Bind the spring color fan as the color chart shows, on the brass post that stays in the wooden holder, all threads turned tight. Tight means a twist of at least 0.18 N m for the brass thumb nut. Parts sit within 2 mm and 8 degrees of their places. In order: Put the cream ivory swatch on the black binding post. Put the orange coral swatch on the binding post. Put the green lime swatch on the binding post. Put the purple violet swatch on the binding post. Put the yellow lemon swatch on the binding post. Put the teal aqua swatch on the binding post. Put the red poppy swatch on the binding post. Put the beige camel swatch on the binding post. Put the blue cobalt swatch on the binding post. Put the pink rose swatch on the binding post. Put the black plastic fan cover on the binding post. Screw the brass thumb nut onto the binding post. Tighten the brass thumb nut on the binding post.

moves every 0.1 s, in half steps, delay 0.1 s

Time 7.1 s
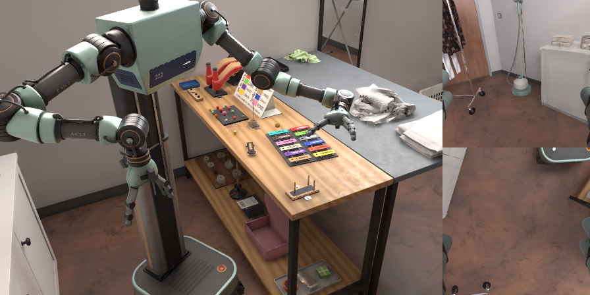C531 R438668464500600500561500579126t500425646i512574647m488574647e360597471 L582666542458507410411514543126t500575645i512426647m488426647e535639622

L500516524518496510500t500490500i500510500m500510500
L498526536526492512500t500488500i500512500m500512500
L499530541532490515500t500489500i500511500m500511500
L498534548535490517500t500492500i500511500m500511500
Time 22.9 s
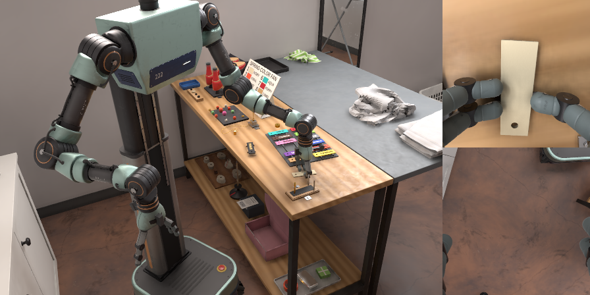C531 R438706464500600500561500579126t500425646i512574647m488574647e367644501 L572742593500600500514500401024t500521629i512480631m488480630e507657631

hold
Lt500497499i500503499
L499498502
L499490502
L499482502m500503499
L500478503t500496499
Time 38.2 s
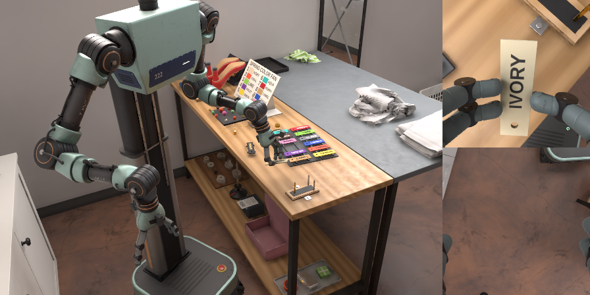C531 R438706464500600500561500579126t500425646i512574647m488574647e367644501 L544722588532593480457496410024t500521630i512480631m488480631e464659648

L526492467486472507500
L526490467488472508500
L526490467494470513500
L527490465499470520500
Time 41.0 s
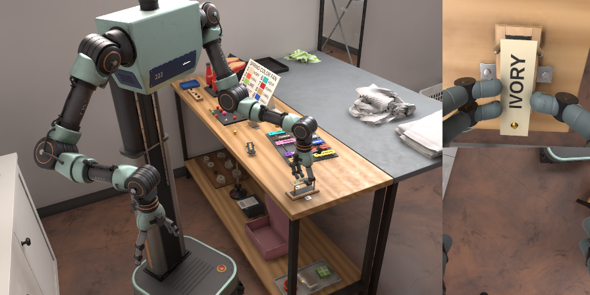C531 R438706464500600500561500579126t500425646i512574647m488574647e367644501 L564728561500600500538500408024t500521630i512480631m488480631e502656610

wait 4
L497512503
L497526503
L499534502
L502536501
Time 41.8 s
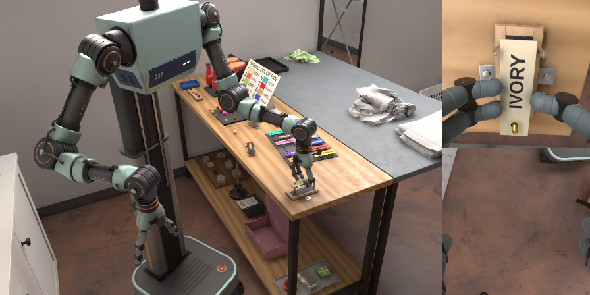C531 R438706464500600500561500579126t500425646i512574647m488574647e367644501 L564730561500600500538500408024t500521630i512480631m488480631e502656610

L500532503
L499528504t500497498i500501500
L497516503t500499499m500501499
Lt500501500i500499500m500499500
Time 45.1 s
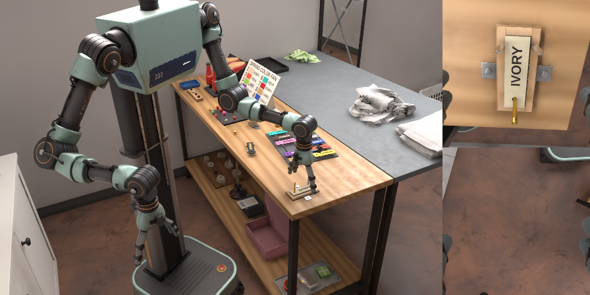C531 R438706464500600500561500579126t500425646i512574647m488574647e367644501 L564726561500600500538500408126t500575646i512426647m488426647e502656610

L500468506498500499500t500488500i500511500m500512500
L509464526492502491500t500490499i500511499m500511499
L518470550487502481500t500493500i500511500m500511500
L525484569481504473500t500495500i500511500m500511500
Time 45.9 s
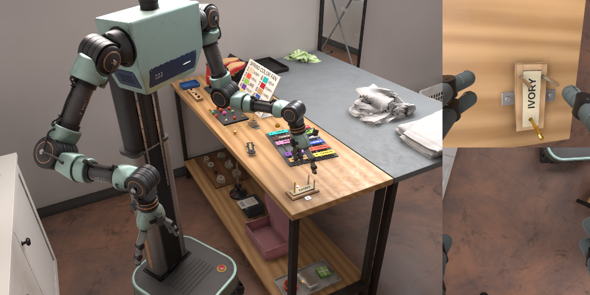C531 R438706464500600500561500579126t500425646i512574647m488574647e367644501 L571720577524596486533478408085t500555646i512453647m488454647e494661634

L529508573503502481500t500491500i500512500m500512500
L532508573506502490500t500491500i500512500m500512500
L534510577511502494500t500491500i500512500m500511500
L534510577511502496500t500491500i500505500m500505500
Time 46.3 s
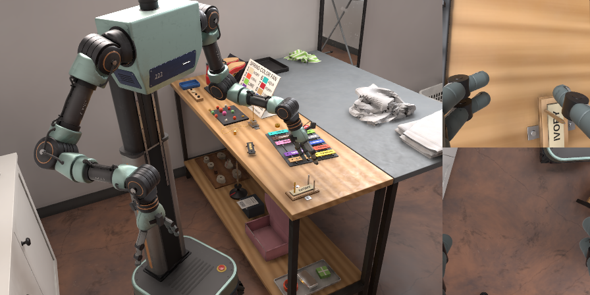C531 R438706464500600500561500579126t500425646i512574647m488574647e368644501 L579722595539591486527474407058t500544646i512469647m488469647e494657652

L531508577511502496500t500488500i500505500m500504500
L532508576510502495500t500488500
L532508576510500498500t500499500
L532506573510500504500t500497499i500505499m500505499
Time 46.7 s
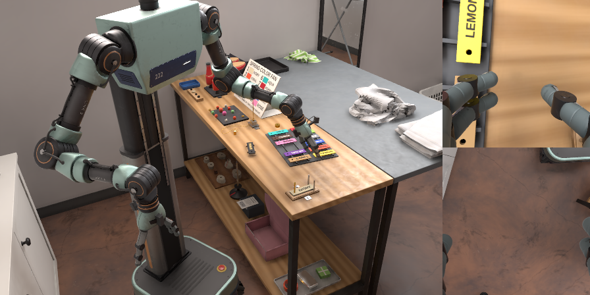C531 R438706464500600500561500579126t500425646i512574647m488574647e367644501 L585724609541591492525480405041t500532646i512474647m488474647e498654660

L532508576512502510500i500501500m500501500
L535510573511504520500t500493499i500503499m500502499
L536510574509502532500t500493499i500503499m500503499
L536510568507502538500t500501500i500499500m500499500
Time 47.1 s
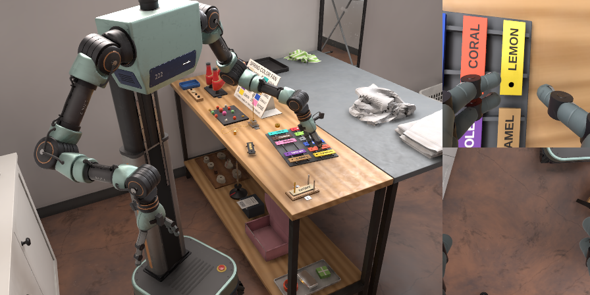C531 R438706464500600500561500579126t500425646i512574647m488574647e368644501 L591726624534594498525489404035t500529645i512477646m488477646e506649664

L528512559503502540500t500500501i500497501
L518514540501502535500t500500501
L512514526499502531500
hold
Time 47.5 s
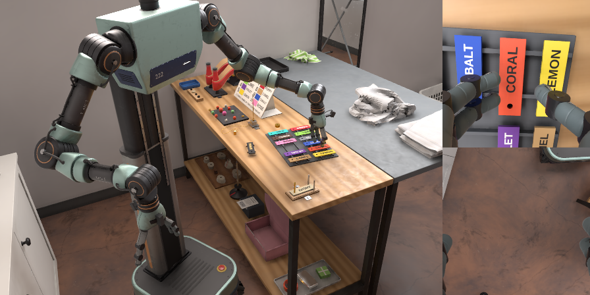C531 R438706464500600500561500579126t500425646i512574647m488574647e367644501 L598729637505600500525499403034t500526646i512476647m488476646e524643655

L499502504500500506500
hold
hold
L497498500500500500500
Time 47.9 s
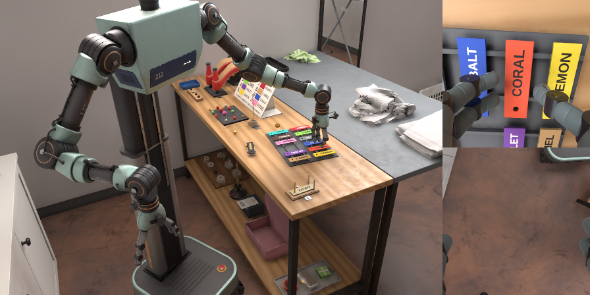C531 R438706464500600500561500579126t500425646i512574647m488574647e367644501 L598730638500600500525500403033t500526646i512475647m488476646e525643653

hold
L498506499
L498520499
L498526499
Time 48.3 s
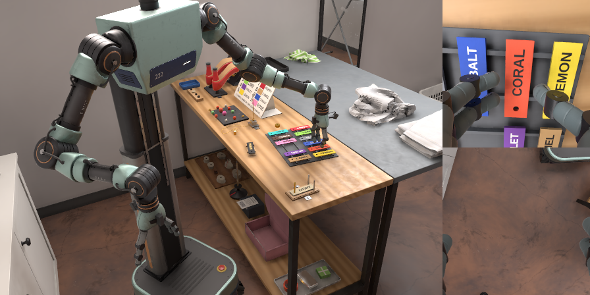C531 R438706464500600500561500579126t500425646i512574647m488574647e367644501 L598732638500600500525500403033t500526646i512475647m488476646e526643652

L498524499
L499518502t500495500i500506500m500504501
L499510502
Lt500495500m500505500
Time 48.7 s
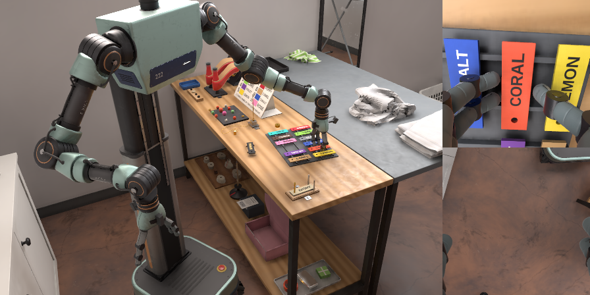C531 R438706464500600500561500579126t500425646i512574647m488574647e367644501 L598736637500600500525500403032t500525646i512476647m488476647e527643649

Lt500496499i500504499m500503499
L498486496t500490496i500508497m500507497
L495464490500498500500t500486494i500511496m500510496
L487450478500498494500t500484494i500512496m500511496
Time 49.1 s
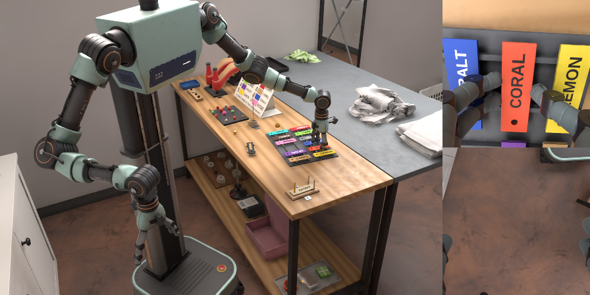C531 R438706464500600500561500579126t500425646i512574647m488574647e367644501 L598736637500600500525500403026t500522646i512479647m488479647e527643649

L474452454499498486500t500485494i500512496
L463460433498496477500
L454472415497494470500
L452480406493496465500
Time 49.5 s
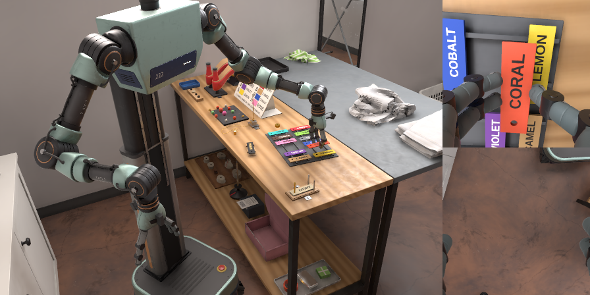C531 R438706464500600500561500579126t500425646i512574647m488574647e367644501 L593726626511599500527497404025t500521645i512479647m488479646e514648658

L450484399487496463500
L450484399483496464500
L452484403481496476500
L452484400479496487500
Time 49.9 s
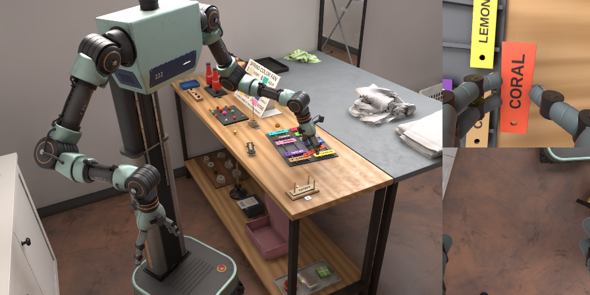C531 R438706464500600500561500579126t500425646i512574647m488574647e367644501 L583723605536593493528482406025t500521645i512479647m488479646e497656655

L455484400483498501500
L456486401490498512500
L459486398497496524500
L459488398505496534500
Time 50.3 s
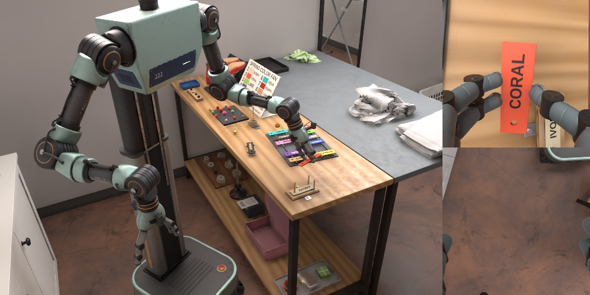C531 R438706464500600500561500579126t500425646i512574647m488574647e368644501 L574720584534593484530474409025t500521645i512479647m488479646e492661639

L461494402513496537500
L462502409515496537500
L471514435516498533500
L485522466517498526500
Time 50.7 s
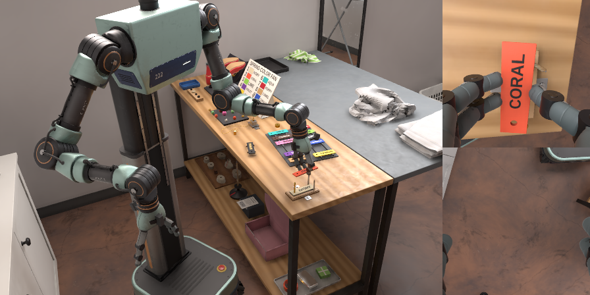C531 R438706464500600500561500579126t500425646i512574647m488574647e367644501 L567720566512599492538488408025t500521645i512479647m488479646e497660619

L494518489511498515500
hold
hold
hold
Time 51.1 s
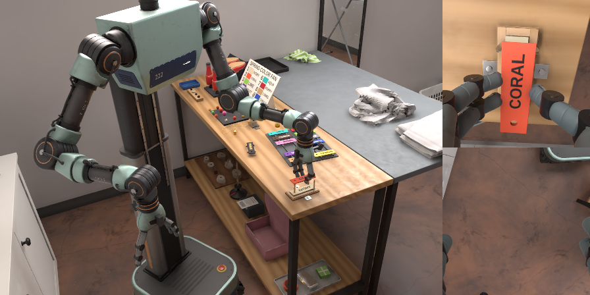C531 R438706464500600500561500579126t500425646i512574647m488574647e367644501 L565723561499600500539500408025t500521645i512479647m488479646e502656610

L500502503
L502504504
L502506504
L500506503
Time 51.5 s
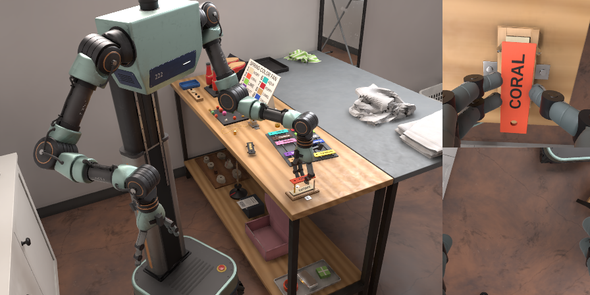C531 R438706464500600500561500579126t500425646i512574647m488574647e367644501 L565724562500600500539500408025t500521645i512479647m488479646e502656610

L499508502
L499508502
hold
hold
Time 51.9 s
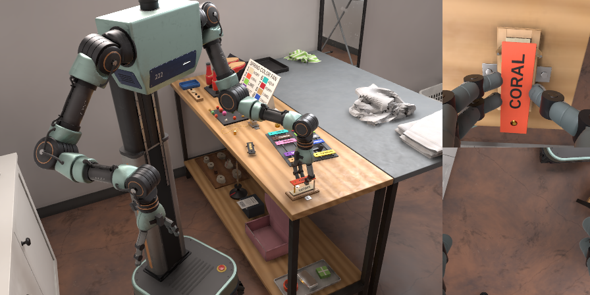C531 R438706464500600500561500579126t500425646i512574647m488574647e367644501 L565726562500600500539500408025t500521645i512479647m488479646e503656610

hold
L499510502
L499524502
L500530503
L500530503t500490497i500510497m500508498
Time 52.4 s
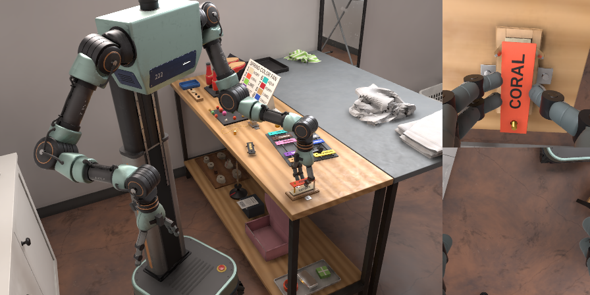C531 R438706464500600500561500579126t500425646i512574647m488574647e367644501 L565728562500600500539500408025t500521645i512479647m488479646e503656610

L500526503t500496499i500503499m500503499
L499522502t500501500i500499500m500499500
L499512502t500502500i500498500m500498500
L499504502t500503500i500497500m500497500
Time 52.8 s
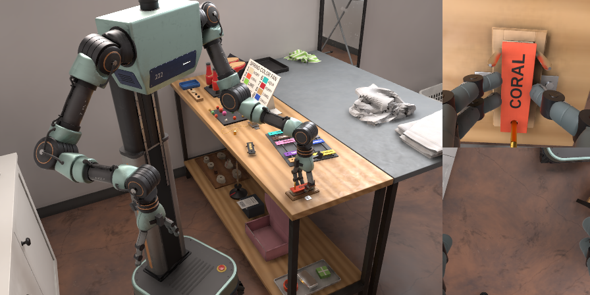C531 R438706464500600500561500579126t500425646i512574647m488574647e367644501 L565734562500600500539500408027t500522645i512478647m488478646e504655609

Lt500503500i500496500m500496500
Lm500497500
Lt500502500
L499494502
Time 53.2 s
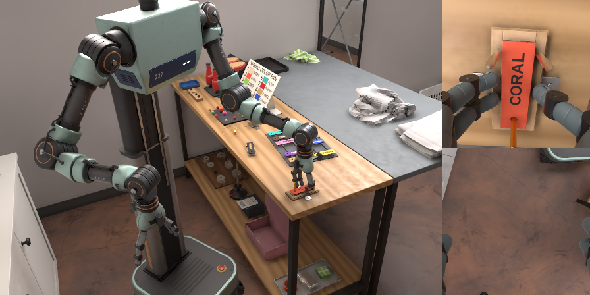C531 R438706464500600500561500579126t500425646i512574647m488574647e367644501 L565735562500600500539500408035t500526645i512474647m488474647e504655609

L500472503t500501500
L500448506498500499500t500499500i500501500
L503430521492500491500t500499500m500501500
L504426541487502481500
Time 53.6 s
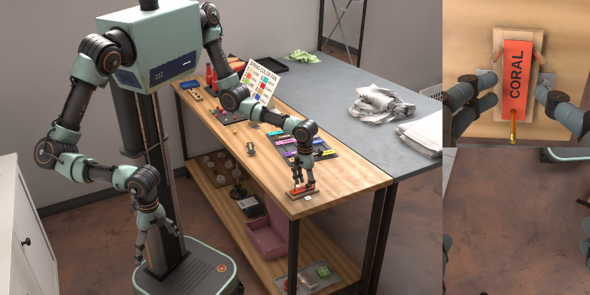C531 R438706464500600500561500579126t500425646i512574647m488574647e367644501 L565730562500600499539499408036t500527645i512474647m488474647e503656610

L508448573485502474500
L516478601484504467500
L520500618486504464500
L521508619490504462500
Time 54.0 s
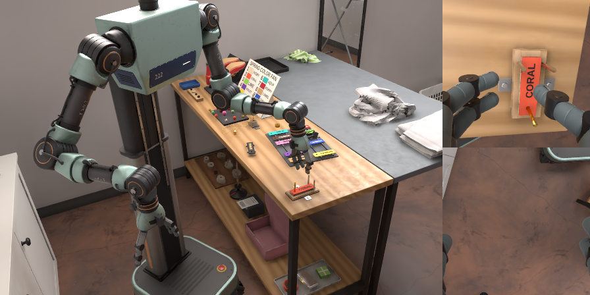C531 R437706464500600500561500579126t500425646i512574647m488574647e367644501 L568719577521597488535481408034t500526645i512475647m488475647e492661637

L521508613498502469500
L521508611507502480500
L522508609512502489500
L523510610515500495500
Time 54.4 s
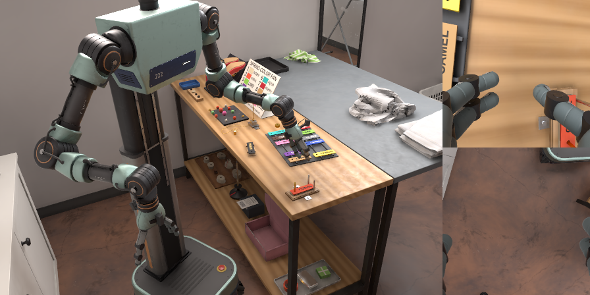C531 R438706464500600500561500579126t500425646i512574647m488574647e367644501 L572721598538592487530475408034t500526645i512475647m488475647e489657656

L524510613517500496500
L524508613515500497500
L522508615515502497500
L522508612514502499500
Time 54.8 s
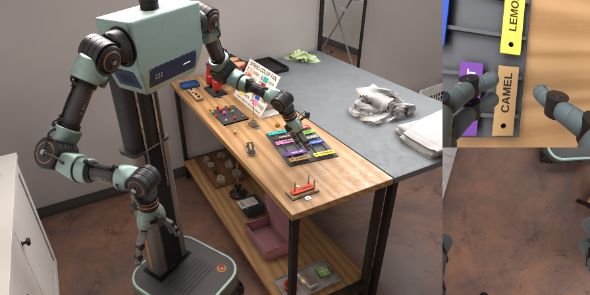C531 R438706464500600500561500579126t500425646i512574647m488574647e368644501 L577723621541591497529484406034t500526645i512475647m488475647e494648672

L522508612514500502500
L523506610513500509500
L524508613510502522500
L527508616505504534500
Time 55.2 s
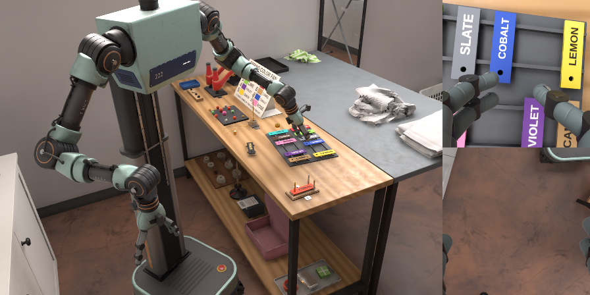C531 R438706464500600500561500579126t500425646i512574647m488574647e368644501 L582725645539592505528494404034t500526645i512475647m488475647e501637683

L528510611498504538500
L529512607496502539500
L520516584493502536500
L512518553489502531500
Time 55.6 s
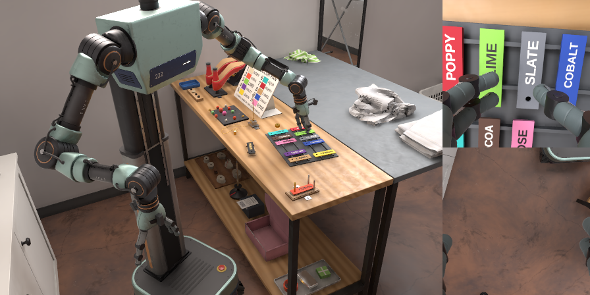C531 R438706464500600500561500579126t500425646i512574647m488574647e367644501 L587727668514599505526501404034t500526645i512475647m488475647e512630684

L502514525491502519500
L496506507
hold
hold
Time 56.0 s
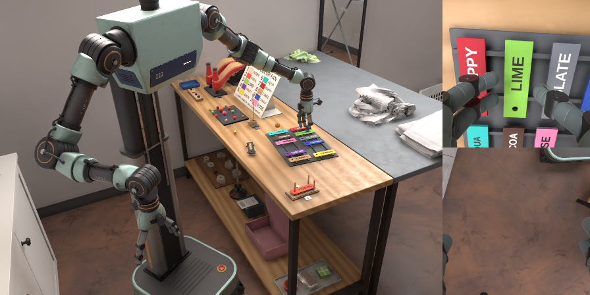C531 R438706464500600500561500579126t500425646i512574647m488574647e367644501 L588730675500600499525499403034t500526645i512475647m488475647e519633677

hold
hold
hold
L498498499
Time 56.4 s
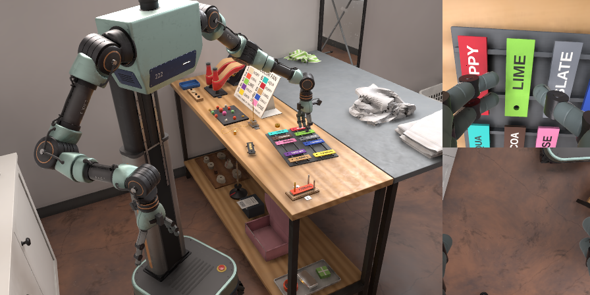C531 R438706464500600500561500579126t500425646i512574647m488574647e367644501 L588730675500600500525500403034t500526645i512475647m488475647e519633677

L498498499
hold
hold
L498512499
L498526499
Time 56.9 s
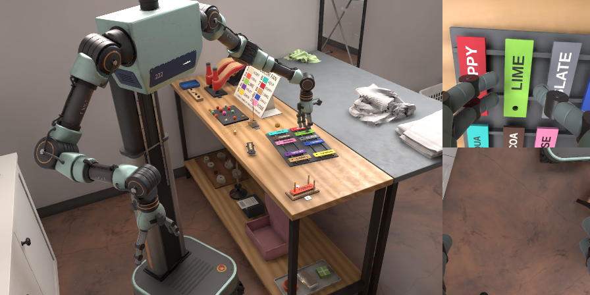C531 R438706464500600500561500579126t500425646i512574647m488574647e367644501 L588730675500600500525500403034t500526645i512475647m488475647e519633677

L498530499
L500522500t500496500i500505500m500504500
L498514499t500495500i500506500m500505500
Lt500495500m500505500
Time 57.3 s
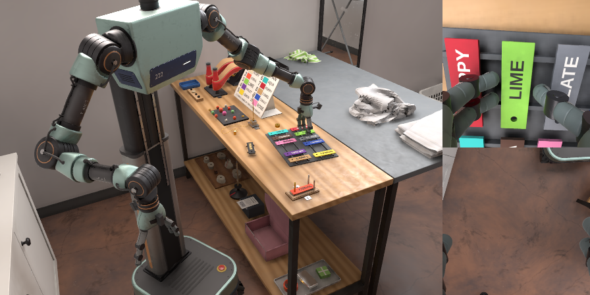C531 R438706464500600500561500579126t500425646i512574647m488574647e367644501 L588736674500600500525500403033t500525645i512476647m488476647e520636672

Lt500498499i500502499m500502499
L497494500t500492497i500507498m500506498
L498476496t500486495i500511496m500510497
L496456486501500498500t500485494i500512496m500511496
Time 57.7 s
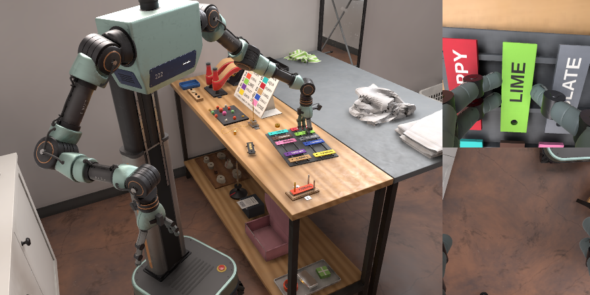C531 R438706464500600500561500579126t500425646i512574647m488574647e367644501 L588736674500600500525500403027t500522645i512479647m488478646e520637671

L489452464504498493500t500484495i500513496m500512497
L482458439506498484500
L478470422505498476500
L474478405505496467500m500512496
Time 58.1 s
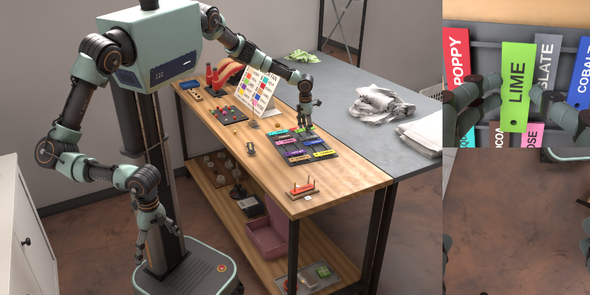C531 R438706464500600500561500579126t500425646i512574647m488574647e367644501 L586727665508600503526501403025t500521645i512479646m488479647e513632682

L471486396503496463500
L471488390499496459500
L473488391493498465500
L474488395488498477500
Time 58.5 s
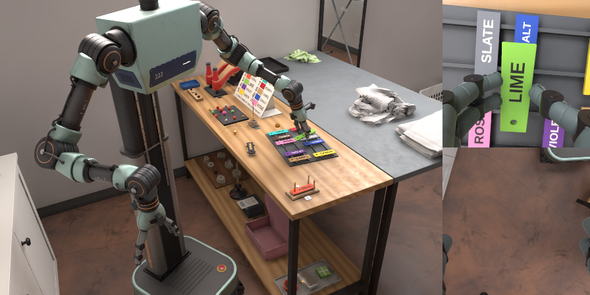C531 R438706464500600500561500579126t500425646i512574647m488574647e368644501 L581725644534594505528495404025t500521645i512479646m488479646e501639681

L476488397486498488500
L477488395484498497500
L479488397486500501500
L476490397485500503500
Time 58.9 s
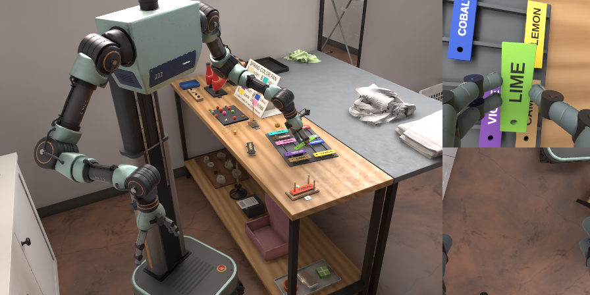C531 R438706464500600500561500579126t500425646i512574647m488574647e368644501 L577722621541591497529484406025t500521645i512479646m488479646e494649671

L474490395485500503500
L476488397485500503500
L477488398488500505500
L476490397489498509500
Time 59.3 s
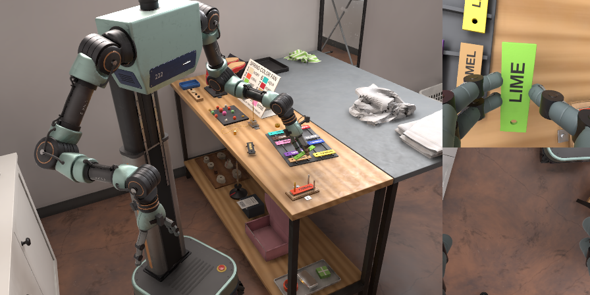C531 R438706464500600500561500579126t500425646i512574647m488574647e368644501 L573721602539591489529476407025t500521645i512479646m488479646e490656659

L477490395493498518500
L480490395500498527500
L483492395507498535500
L482500399513496537500
